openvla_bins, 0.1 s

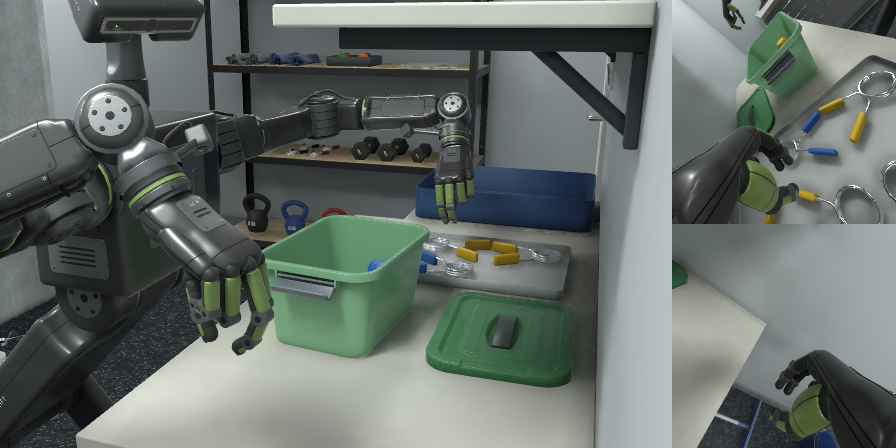R -105 105 683, 0 96 28, 90 12 -42, 24, tips 15 27 124, 23 66 126, 6 66 125, -10 40 66, -22 39 59. L 236 -20 1452, 15 95 27, 29 -30 91, 23, tips 15 -28 125, 24 -66 125, 6 -66 125, -10 -40 66, -21 -39 60. Base. Camera 487, 0 -96 -28

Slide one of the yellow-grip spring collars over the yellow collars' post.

128 128 128 128 128 128 67 128 128 128 128 128 128 128 128 128 128 128 128 128 128 128 139 131 141 126 118 123 62 128 128 128 128 128 128 128 128 128 128 128 128 128 128 128 128 128 128
